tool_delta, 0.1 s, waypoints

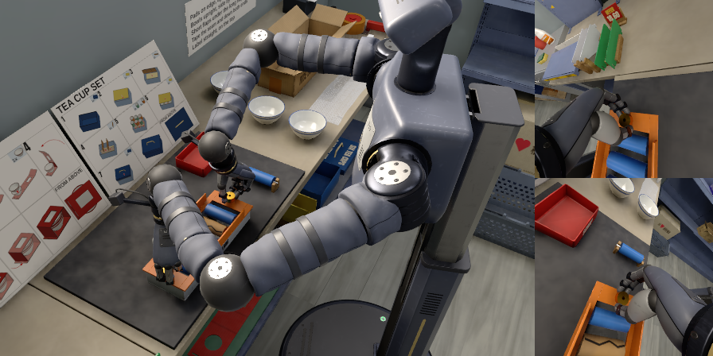R -68 972 983, -13 98 -16, 61 20 77, 20, tips 15 30 124, 25 64 125, 7 66 126, -10 43 56, -22 42 51. L -197 972 744, -2 98 21, -12 -21 97, 21, tips 15 -30 124, 23 -65 125, 5 -66 125, -10 -43 56, -22 -42 51. Base. Camera 1055, 2 68 74, 100 -3 0

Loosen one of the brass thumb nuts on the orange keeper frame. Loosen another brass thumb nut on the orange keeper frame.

R499500497500500501485t500508498i498496499m500494498r500499500l500500500 L500500498500500501486t501493498i500504499m500504498r500500500l501501501 B500500500
